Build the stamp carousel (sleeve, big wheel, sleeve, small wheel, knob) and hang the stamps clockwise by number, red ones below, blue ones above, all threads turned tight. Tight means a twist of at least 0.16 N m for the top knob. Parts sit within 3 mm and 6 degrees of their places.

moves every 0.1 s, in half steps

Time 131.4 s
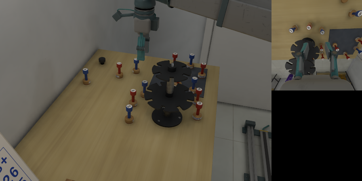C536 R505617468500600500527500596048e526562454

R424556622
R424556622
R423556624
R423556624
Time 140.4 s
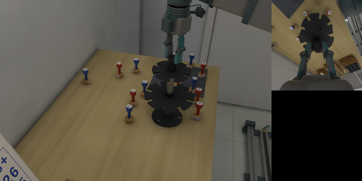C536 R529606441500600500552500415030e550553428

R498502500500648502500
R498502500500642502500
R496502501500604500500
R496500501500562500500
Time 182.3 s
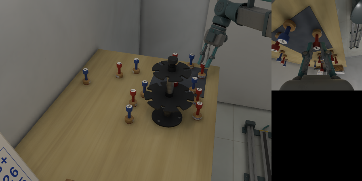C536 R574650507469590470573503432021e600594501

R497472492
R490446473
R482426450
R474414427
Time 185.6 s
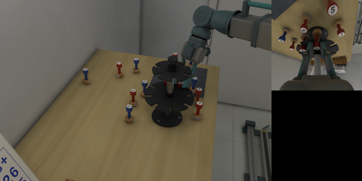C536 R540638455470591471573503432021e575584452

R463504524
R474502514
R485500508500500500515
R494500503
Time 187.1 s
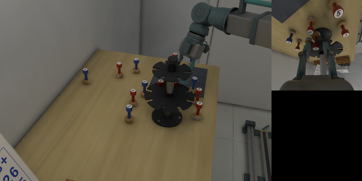C536 R541637459468591473569503428036e575583456

R564472482500540500500
R562472472500544500500
R562472468500546500500
R559472466500544500500
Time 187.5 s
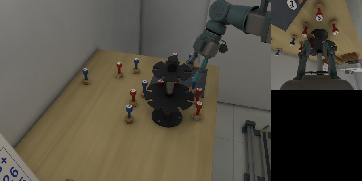C536 R551632456462591480551502414036e587579448

R555474467500542500500
R546478472500534500500
R533484480500526500500
R520490489
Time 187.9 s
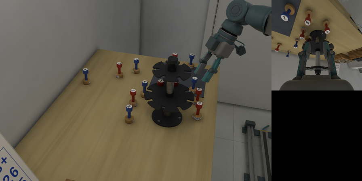C536 R558629452459591488533502406036e596576438

R510496496500508500500
hold
hold
hold
B500501500
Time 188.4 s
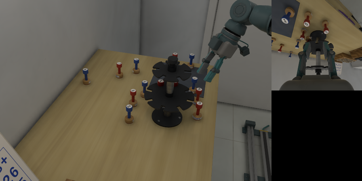C536 R560628451459591490530503405036e598576437

B500509500
R500500498 B500522500
B500532500
B500529500
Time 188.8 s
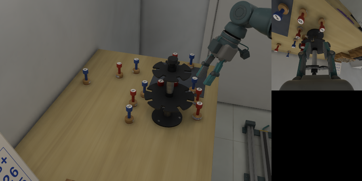C536 R557628444459590489530502405036e596576430

B500515500
hold
hold
hold
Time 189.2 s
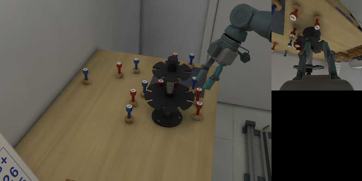C536 R557628440459591490530502405036e595576426

hold
hold
hold
R500510500496502503500
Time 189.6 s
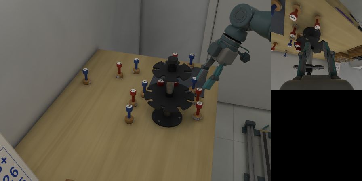C536 R556628440459591490530502405036e595576426

R500524500493504507500
R502548502490506516500
R502564502490508524500
R504564499492508524500
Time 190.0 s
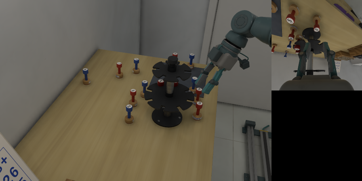C536 R556634440453587487527500404036e597582427

R504552499495508521500
R502532500
hold
hold
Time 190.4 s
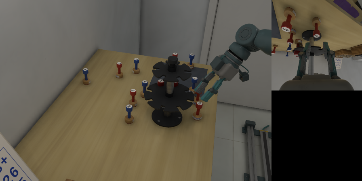C536 R557640440445582487524500403036e602589427

hold
hold
R500518500498500500500
R498536500
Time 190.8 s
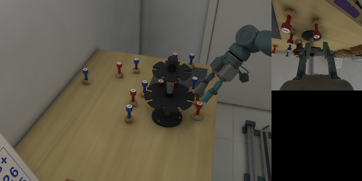C536 R557642440444582486524500403036e602590427

R498548500
R500550500
R500538500
R500526500500500500478
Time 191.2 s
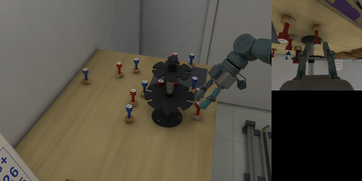C536 R557649440444582486524500403036e601595428

R500514500
hold
hold
hold
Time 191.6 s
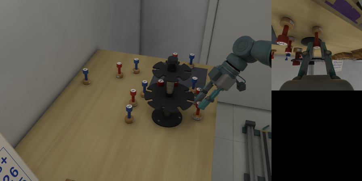C536 R557650440444582486524500403022e601597428

hold
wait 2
R500490502500496500490
R503478504500492500500
R506468509500482500500
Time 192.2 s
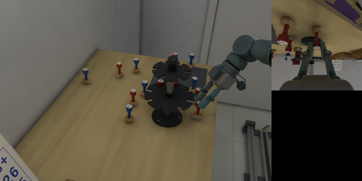C536 R557649440444582485525500403021e601596428

R510464515500474500500
R512466524500466500500
R509468531500460500500
R500468535500456500500
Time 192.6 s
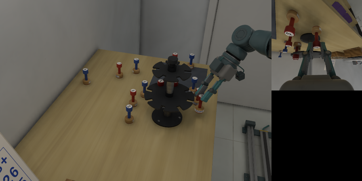C536 R558644443447582478538500407021e601592435

R490468536500456500500
R483468535500458500500
R481468533500460500500
R484474527500468500500
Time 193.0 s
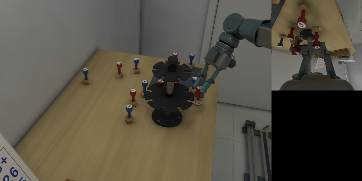C536 R557639449454582466560500420021e595588447

R487482520500476500500
R492490511500486500500
R497494505
hold
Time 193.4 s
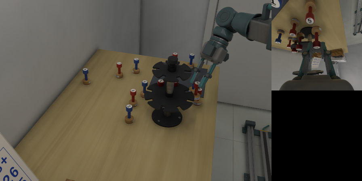C536 R555636451458582461568500427021e591586452

hold
R500500500
hold
R498500500
R487502496
R476504490
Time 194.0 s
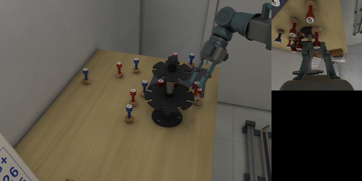C536 R554636451458582461568500427021e591586452

R463506486
R455508483
R454506491
R458506503
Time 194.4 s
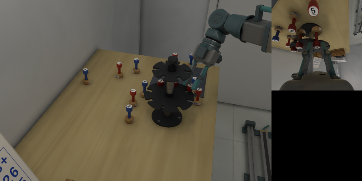C536 R548637449458582461569500427021e585587450

R462504518
R467504532
R465504536
R463504536
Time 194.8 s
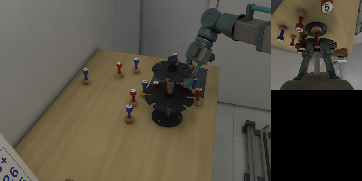C536 R542638453458582461569500427021e580588454

R462504530
R463502524
R474502516
R485500508500500500515
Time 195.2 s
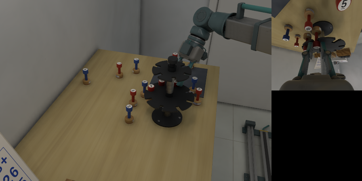C536 R537638457458582461569500427021e575588459

hold
hold
hold
hold
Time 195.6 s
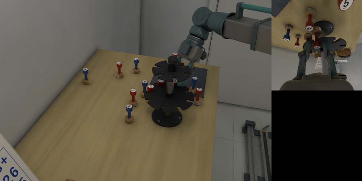C536 R536638457459582461569500427036e574588459

hold
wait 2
R510498511
R518494525
R530492558502500498500
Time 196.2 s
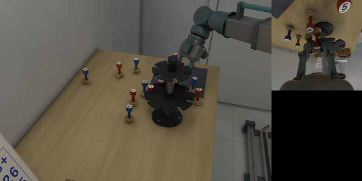C536 R538638459458582461569500427036e575588460

R532492588503500495500
R529498615505500495500
R521502632507500493500
R515506639507498493500
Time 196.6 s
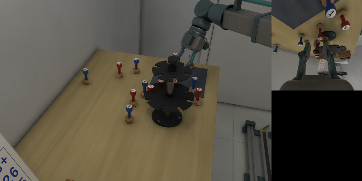C536 R542637474460584463569500427036e577587474

R513506644507498493500
R511508644507500493500
R513506644507500493500
R511508642509500491500
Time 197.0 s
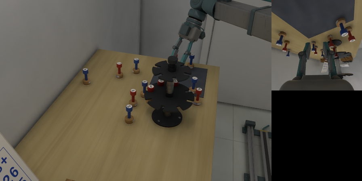C536 R544638499464587466569500428036e576587494

R511508642509500491500
R511508640509500492500
R511506632507500493500
R510504610505500495500
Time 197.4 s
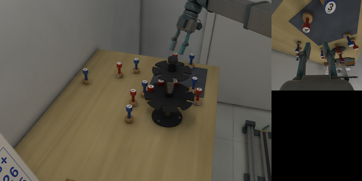C536 R546640520468590469569500428036e574587513

R507504580505500495500
R504502548
hold
hold
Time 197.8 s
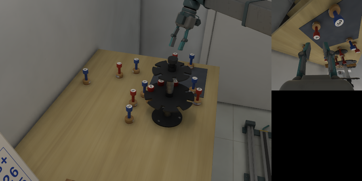C536 R546640528470591471569500428036e574586522

hold
hold
R500518500
R500536500
R500550500
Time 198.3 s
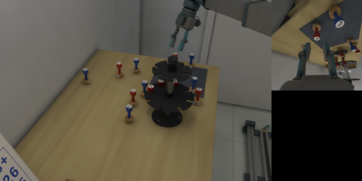C536 R546642528470591471569500428036e574588522

R500550500
R500540500
R500526500500500500478
R500514500
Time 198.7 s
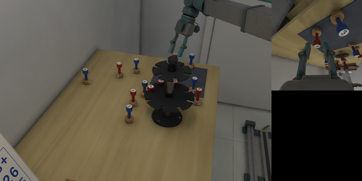C536 R546648528470591471569500428036e573594522

R500508500
hold
hold
hold
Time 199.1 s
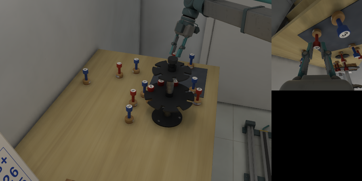C536 R546649529469591471569500428021e573595522

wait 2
R501488496500500500490
R502472488
R506458463
R511450431
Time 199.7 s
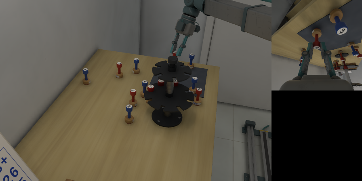C536 R546646527470591471569500428021e574592521

R516448400
R519448379
R519450369
R521450365
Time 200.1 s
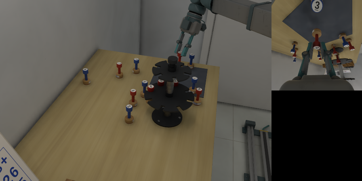C536 R549639510469591471569500428021e577585504

R521450365
R521450365
R521450365
R520450363
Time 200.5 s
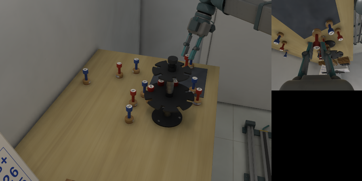C536 R552631489469591471569500428021e581578483

R520450363
R522456363498502500500
R517472366
R512496372
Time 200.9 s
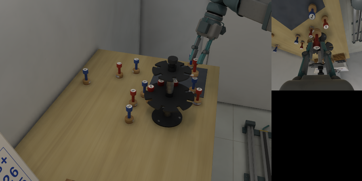C536 R556624468469591471569500427021e586572463

R502536390
R494568414
R489576445
R489566469
